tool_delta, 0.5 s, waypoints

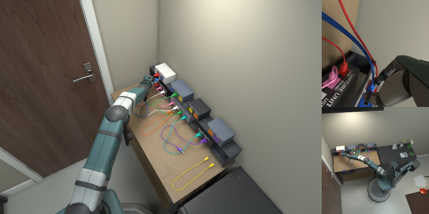R -11 818 942, 72 41 56, -60 -4 80, 3, tips 18 34 124, 16 59 126, 7 45 62. Base. Camera 977, 2 76 65, 100 -3 0

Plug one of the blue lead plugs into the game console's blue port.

R495500506504505482497t501511496i502489496m500500500 B500500500
